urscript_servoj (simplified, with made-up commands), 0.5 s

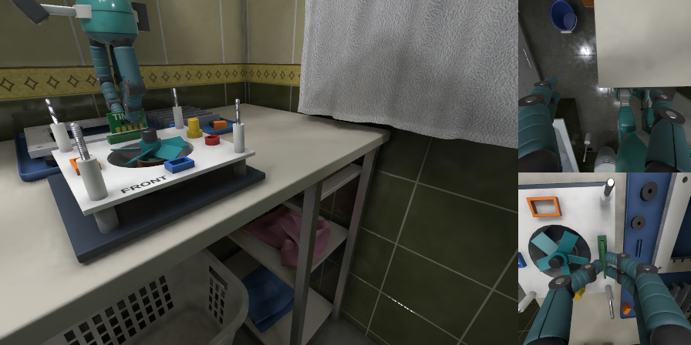R joints 109 59 -68 100 88 -91 61, 544 -137 827, 7 0 -100, 99 8 7, 0, tips 0 -9 145, 12 7 146, -12 7 146. L joints 76 82 -18 131 -75 111 -21, 382 269 904, 0 0 -100, 0 -100 0, 126, tips 0 75 145, 12 -74 147, -12 -74 147. Torso joints 343. Base. Head -40 26. Camera 160 -59 895, 69 -58 -44, -64 -76 0
right: servoj([1.8937, 1.0341, -1.1834, 1.7464, 1.5310, -1.5910, 1.0589])
right: rq_move(255)
right: set_thumb([0.000, -0.009, 0.145])
right: set_index([0.012, 0.007, 0.146])
right: set_middle([-0.012, 0.007, 0.146])
left: servoj([1.3254, 1.4351, -0.3135, 2.2837, -1.3166, 1.9323, -0.3660])
left: rq_move(0)
left: set_thumb([0.000, 0.075, 0.145])
left: set_index([0.012, -0.074, 0.147])
left: set_middle([-0.012, -0.074, 0.147])
set_torso([0.343])
set_base([0.000, 0.000, 0.0000])
set_head([-0.6998, 0.4512])

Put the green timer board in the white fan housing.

right: servoj([1.8805, 1.0321, -1.1871, 1.7486, 1.5194, -1.5804, 1.0597])
right: set_thumb([0.000, -0.002, 0.142])
right: set_index([0.012, 0.001, 0.144])
right: set_middle([-0.012, 0.001, 0.143])
set_base([0.000, 0.000, -0.0003])
